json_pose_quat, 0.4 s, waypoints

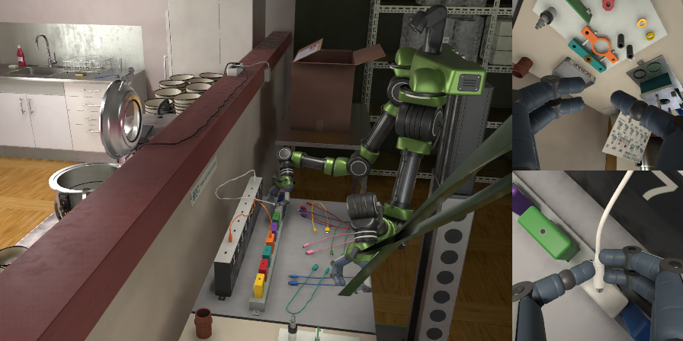R 590 -168 105, 37 38 -85, 76 -65 4, 4, tips 0 -10 128, 12 10 130, -12 11 131. L 293 656 293, 36 20 -91, -65 75 -9, 25, tips 0 22 129, 12 -20 131, -12 -20 131. Base. Camera 360 1747 1097, 15 -91 -39, -99 -17 1
{"right": {"position": [0.590, -0.168, 0.105], "rotation": [0.097, -0.871, -0.406, -0.259], "gripper": 0.004, "thumb": [0.000, -0.010, 0.128], "index": [0.012, 0.010, 0.130], "middle": [-0.012, 0.011, 0.131]}, "left": {"position": [0.293, 0.656, 0.293], "rotation": [0.211, -0.350, 0.912, 0.031], "gripper": 0.025, "thumb": [0.000, 0.022, 0.129], "index": [0.012, -0.020, 0.131], "middle": [-0.012, -0.020, 0.131]}, "base": [0.000, 0.000, 0.000]}

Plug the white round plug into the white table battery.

{"right": {"position": [0.590, -0.170, 0.112], "rotation": [0.099, -0.863, -0.389, -0.308], "gripper": 0.000, "thumb": [0.000, 0.003, 0.119], "index": [0.012, 0.000, 0.124], "middle": [-0.012, 0.000, 0.124]}, "left": {"gripper": 0.024, "thumb": [0.000, 0.021, 0.130], "index": [0.012, -0.021, 0.131], "middle": [-0.012, -0.021, 0.131]}}
